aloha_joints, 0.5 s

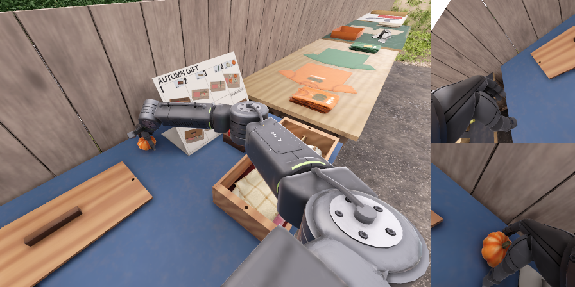R joints 79 33 -86 70 56 -54 44, 689 -181 31, 3 0 -100, 100 6 3, 81, tips 13 -10 103, 20 89 104, 5 90 106, -8 34 55, -17 33 50. L joints 92 127 -72 140 82 -74 38, 282 458 191, 0 0 -100, -92 -40 0, 44, tips 13 -11 105, 17 -67 105, 3 -68 105, -11 -68 102, -24 -70 92. Torso joints 629. Base. Head -40 43. Camera 116 -52 505, 56 -47 -68, -64 -76 0
[1.609, 2.217, -1.253, 2.436, 1.435, -1.294, 0.659, 0.55, 0.013, -0.011, 0.105, 0.017, -0.067, 0.105, 0.003, -0.068, 0.105, -0.011, -0.068, 0.102, -0.024, -0.070, 0.092, 1.371, 0.573, -1.502, 1.223, 0.978, -0.939, 0.760, 1.00, 0.013, -0.010, 0.103, 0.020, 0.089, 0.104, 0.005, 0.090, 0.106, -0.008, 0.034, 0.055, -0.017, 0.033, 0.050, 0.629, 0.000, 0.000, 0.000, -0.701, 0.749]

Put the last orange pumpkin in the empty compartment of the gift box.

[1.609, 2.217, -1.253, 2.436, 1.435, -1.294, 0.659, 0.55, 0.013, -0.011, 0.105, 0.017, -0.067, 0.105, 0.003, -0.068, 0.105, -0.011, -0.068, 0.102, -0.024, -0.070, 0.092, 1.364, 0.570, -1.503, 1.217, 0.973, -0.931, 0.761, 1.00, 0.013, -0.007, 0.104, 0.020, 0.087, 0.105, 0.005, 0.087, 0.106, -0.008, 0.034, 0.055, -0.017, 0.033, 0.050, 0.629, 0.000, 0.000, 0.000, -0.700, 0.749]
